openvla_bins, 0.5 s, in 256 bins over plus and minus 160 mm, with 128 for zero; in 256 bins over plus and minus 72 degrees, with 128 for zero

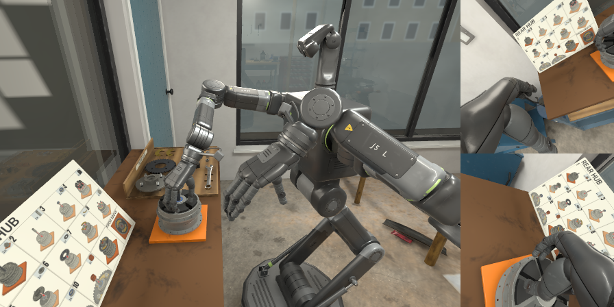R -154 162 809, 0 90 43, -66 33 -68, 43, tips 16 17 124, 23 75 125, 6 76 125, -10 40 66, -21 40 59. L 55 103 520, 0 90 43, 97 -10 21, 96, tips 15 12 123, 21 -106 124, 4 -106 125, -13 -107 122, -28 -104 102. Base. Camera 617, 0 -90 -43

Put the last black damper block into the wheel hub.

122 61 143 128 137 132 119 127 134 128 128 128 128 128 127 128 128 128 128 128 127 129 128 128 128 128 128 128 255 128 128 128 128 128 128 128 128 128 128 128 128 128 128 128 128 128 128
